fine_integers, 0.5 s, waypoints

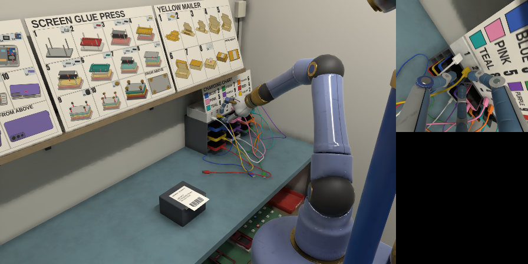R 634 -317 188, 79 1 -62, 30 -88 37, 26, tips 0 -21 147, 18 10 146, -18 10 147. Base. Camera -130 736 759, 59 -67 -45, -75 -66 0
63427,-31737,18830,25713,6622,12523,2606,0,-2085,14656,1823,1047,14649,-1843,1050,14683,0,0,0

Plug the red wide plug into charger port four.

57693,-27846,20795,26581,9018,10617,2578,0,-2034,14658,1820,1034,14628,-1726,993,14622,-1,-8,-1
